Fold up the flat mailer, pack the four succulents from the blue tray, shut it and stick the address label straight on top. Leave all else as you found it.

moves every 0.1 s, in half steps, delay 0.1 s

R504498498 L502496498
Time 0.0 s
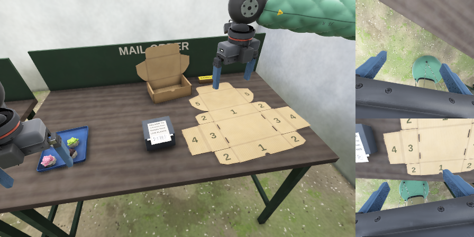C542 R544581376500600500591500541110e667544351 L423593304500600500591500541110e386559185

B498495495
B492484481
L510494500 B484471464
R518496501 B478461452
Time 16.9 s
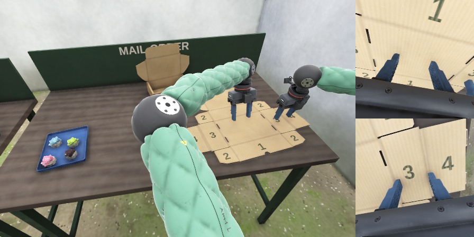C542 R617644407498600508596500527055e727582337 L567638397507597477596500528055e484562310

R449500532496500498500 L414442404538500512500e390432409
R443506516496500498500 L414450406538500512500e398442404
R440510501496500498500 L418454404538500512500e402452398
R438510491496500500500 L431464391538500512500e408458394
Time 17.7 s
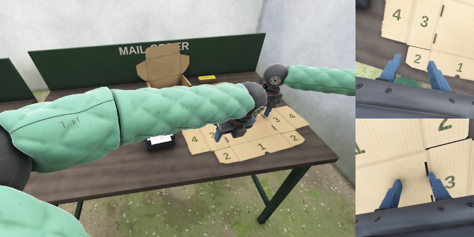C542 R594647408500600502596500527055e707583346 L541625353491595530596500527055e447540269

R460508488 L481592481512500505500e485544517
R478522495498500500500 L487600517e498552542
R496532498 L489578530e502546540
R504520496 L476544541504500500500e501534526
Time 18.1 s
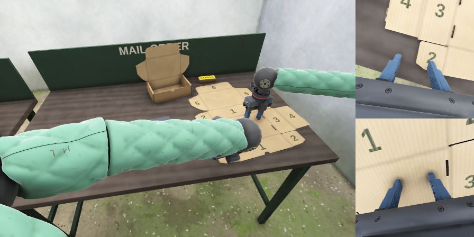C542 R586650406500600500596500527055e699584349 L537643350489592538596500527055e442545267

L464514553506500502500
L469500561498500500500
L485498563488500495500
L509494562482500493500e534510547
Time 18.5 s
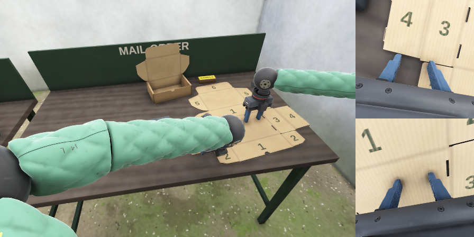C542 R586650406500600500596500527055e699584349 L530647361489592537596500527055e441550270

L525494565480500495500
L546496556484500497500
L558502547488500497500
L561504529488500495500e555512560
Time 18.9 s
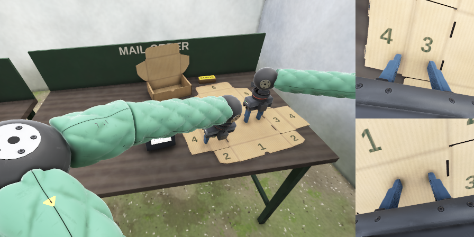C542 R586650406500600500596500527055e699584349 L537646375493597525596500528055e450551280

L559510515488500495500
L560506501486500495500
L559506488484500495500
L551504478482500495500
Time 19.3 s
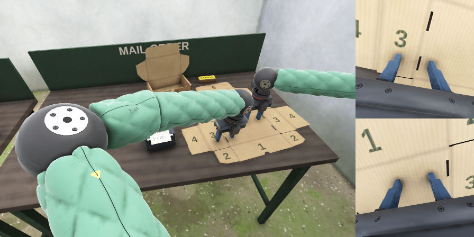C542 R586650406500600500596500527055e699584349 L550649377496599515596500528055e460553291

L541502470484500495500
L525498475488500495500e513512517
L505496488e506508508
L461486514502500500500e484508491
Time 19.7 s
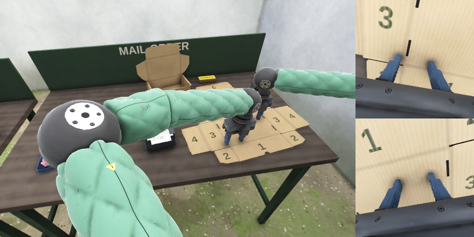C542 R586650406500600500596500527055e699584349 L557649372499600505596500527055e464554295

L421478529510500502500e465508474
L399472512512500503500e446502454
R502512496 L408472488510500502500e444500448
R508490502498500500500 L436480505504500500500e467510475
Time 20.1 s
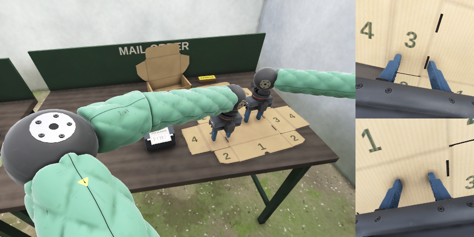C542 R586650406500600500596500527055e699584349 L539645375497599511596499527055e453553285

R519466513498500502500 L466492541498500496500e499524512
R548460544500500506500 L479500575494500494500e520536539
R575476571498500508500 L476502589492500492500e530544549
R586490586498500508500 L474500595492500492500e536548554
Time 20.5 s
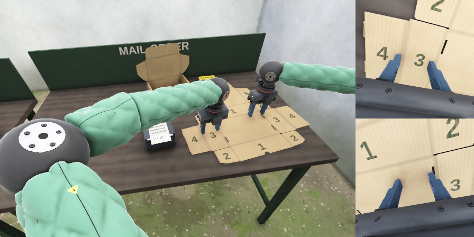C542 R595645415496600499596504527055e704583347 L532644389502600508596496527055e454558288

R586498586498500506500 L472502597492500492500e542552558
R571500571500500504500 L477500581494500492500e540546552
R556498556500500504500 L479500561496500494500e536538544
R531496529 L489498532500500496500
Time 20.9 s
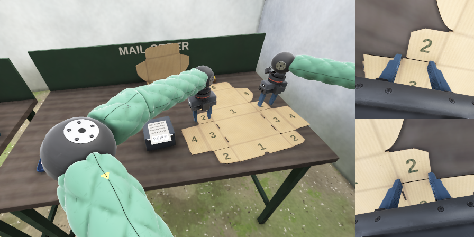C542 R611646431492600497596508527055e708586346 L527645407508600502596492528055e460565296

hold
R498494496502500500500
hold
hold
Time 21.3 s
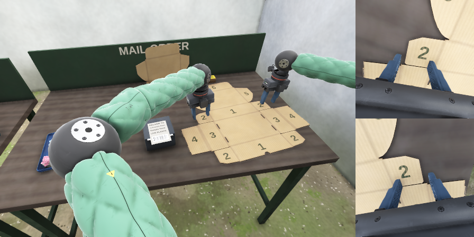C542 R612645432492600497596509527055e709586346 L527645408509600503596491528055e461565297

hold
L500500500
R498498498 L500500500
hold
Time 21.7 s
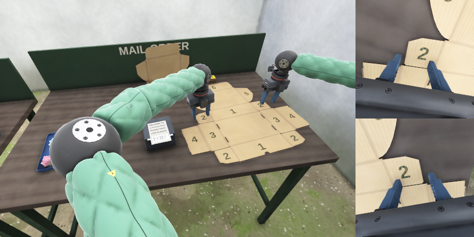C542 R612645433492600497596509527055e709586346 L527645409509600503596491528055e461566297

hold
hold
R503494468502480498500 L522496495494500500535
R507490434504458496500 L548494494488500499500
R514486403506438496500e547500480 L574492491482502499500e568514553
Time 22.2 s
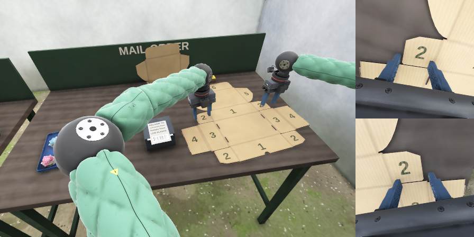C542 R613645428493600498593507537055e711586345 L530645408509600500596491528068e462566298

R517486385508426496500e555498474 L586490492480502499500e580512557
R517484377508422496500e559500470 L592490492478500499500
R511486374506420494500e549502474 L593494490476500499500
R497488376506420494500e537502480 L589494490476500499500
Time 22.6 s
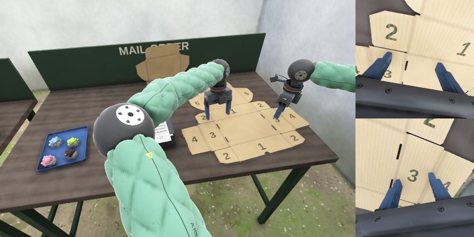C542 R616642404496600501561501579055e725585338 L549644407509598484596496528090e475566307

R477492379508420494500e516504491 L588494492478500499500
R449496388508418494500e488502507 L590496492482502499500
R426502401506422496500e461500522 L582502491488502499500
R410506404504430496500 L558520492492500500500
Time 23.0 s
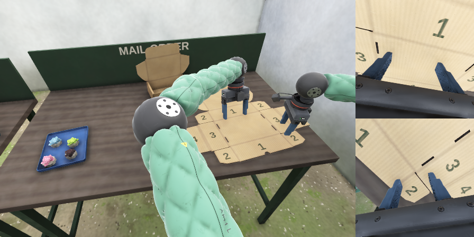C542 R609642380498600506505494600055e730584335 L568643405509595469596500528090e491569316

R414512412504444496500 L528536495
R437528435502468498500 L508540496
R466540463 L502532496
R489528484500500500500 L502522496
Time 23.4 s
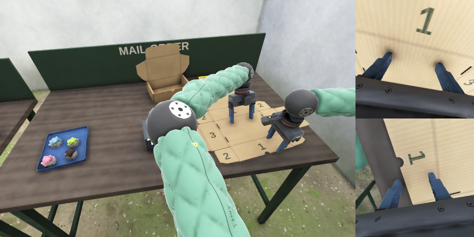C542 R594647365498600508472492596055e720584341 L574650405510594467596500528090e498573320

hold
R498500500
L500522496
R498498502
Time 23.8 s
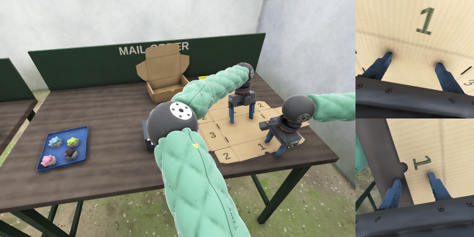C542 R593650363498600508473491596055e719586342 L574650405510594467596500528090e498574320

R498502506e492502504
R496506510
R493504516
R493502518
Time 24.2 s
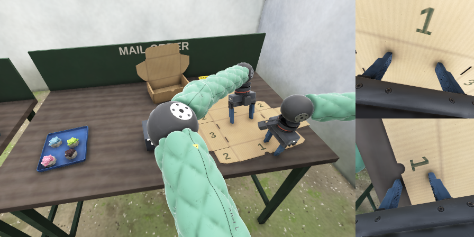C542 R593650365498600508472492596055e718586342 L574650405510594467596500528090e498574320

R493502514
R496502508 L500522496
hold
hold
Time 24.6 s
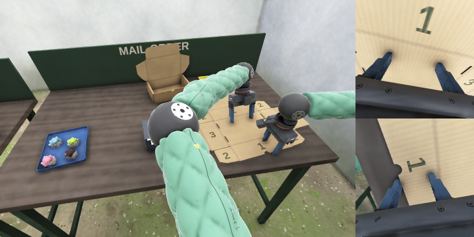C542 R592650367498600507472493596056e717586343 L574650405509594468596500528090e499575320

R498498506506500502500
R498494506508500502500
R498490506512500505500
R496484506516500505500
R498478504520500505500
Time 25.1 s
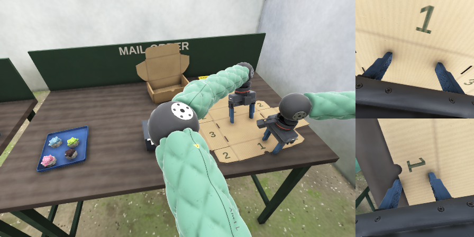C542 R592650367497599510472490596056e718586342 L574649405510594468596500528090e499574320

R496472504520500507500
R496466508522500507500
R496462510524500507500e506486494
R498472504e504488496
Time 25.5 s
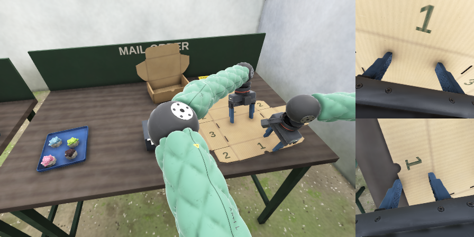C542 R592645368493597523473476593055e720584341 L574650405510594468596500528090e498574320

R500488498506500502500
R498498498
hold
R498498496
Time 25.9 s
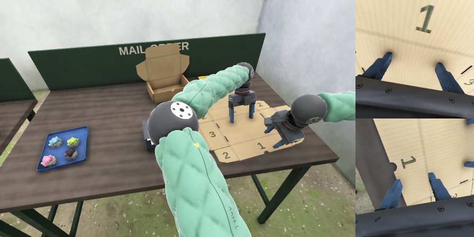C542 R592642369491595529473469591055e721582340 L574650405510594468596500528090e498574320

R503498482502500500500 L498516498
R507498468504500500500 L496510500
R510500462504500500500 L498508492
R510500462504500500500 L503508478
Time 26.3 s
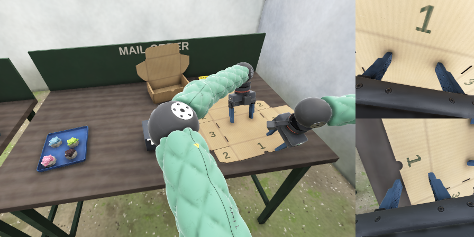C542 R593642365491595531473468591055e723582339 L574650406510594467596500528090e499574320

R510500460 L508508462e492504498
R510498458504500500500 L510508450e488500495
R512498460 L512508446e486504495
R510500462504500502500 L512510448e486506495
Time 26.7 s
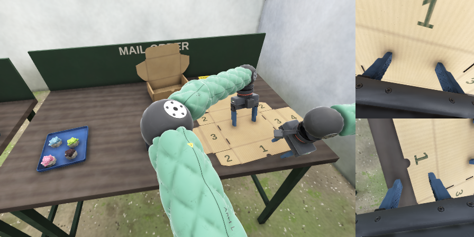C542 R595643357490594534474465590055e725582338 L576649399510594468596500528090e495572318

R510502460504500502500 L512508448e488504495
R510500460 L512508450
R510500462504500500500e506500496 L510510456
R507500466 L508510464
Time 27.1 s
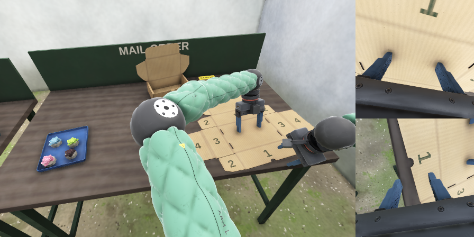C542 R598643348489592537474462589055e729582336 L579649389509594468596500528090e490569315

R505500476502500500500 L505510476
hold
hold
hold
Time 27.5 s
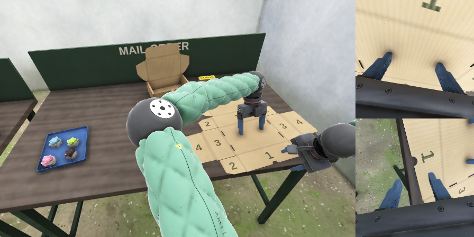C542 R599644345489592538474461588055e729582335 L580650387509594468596500528090e489568315

L498500496
L496492506
L482490543
L471492575e543528524
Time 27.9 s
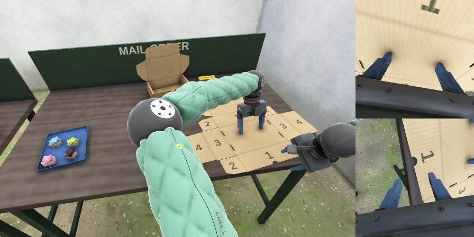C542 R599644345489592537474461588055e729582335 L579649389510594467596500528090e489569315

L476504557
L489512524
R498496496 L501510488
L505510468502498500500
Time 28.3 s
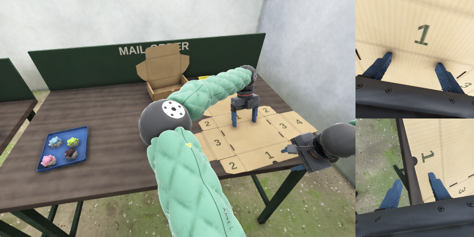C542 R599643345489592537474461588055e729581335 L576649398510594467596500528090e494572318

L510510458
L512510454e492504498
L512510452
L512510454
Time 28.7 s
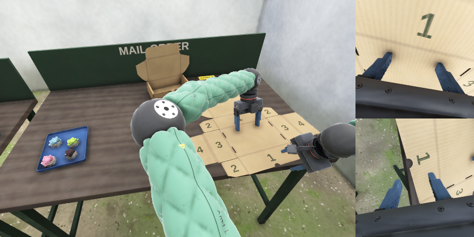C542 R599643345489592537474461588055e729582335 L578649390510594468596500529090e490569315

L507510468
hold
hold
hold
R490514506504500500500 L500514494
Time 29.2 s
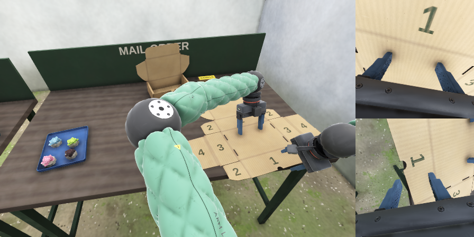C542 R599643345489592537474461588055e729582335 L579650387510594468596500529090e488569315

R482528511508500502500 L498520496
R484532511506500502500
R494526510504500502500 L498520496
R495514512
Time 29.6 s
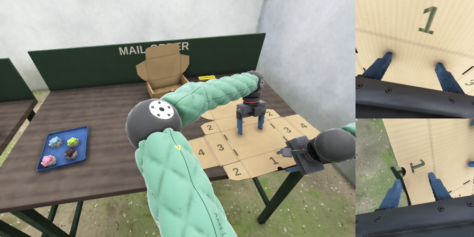C542 R597648347488591541475458587055e727585337 L579650387510594468596500529090e489569315

R495502512502500500500
R496490506
R498484502
R498478502
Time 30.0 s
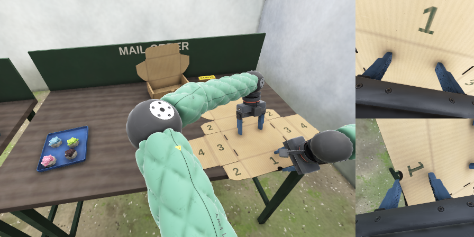C542 R596649349488590542475457586055e727586338 L579650387510594467596500529090e489569315

R498472504
R496464508498500500500e498480498
R493456514494500498500
R491448522494500498500
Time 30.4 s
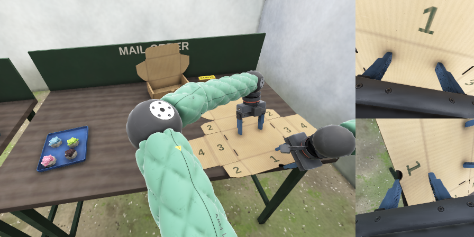C542 R596644350488591540474458587056e726581337 L579649387510594467596500529090e489569315

R491448526496500498500
R493464516
R496482506
hold
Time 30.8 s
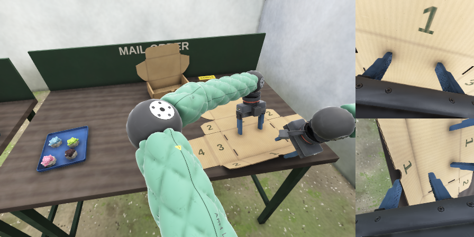C542 R595637354489592537474461588055e725579337 L579650387510594468596500529090e489569315

hold
R491478522504500502500
R484462547508500502500
R479464563514500505500e484494505
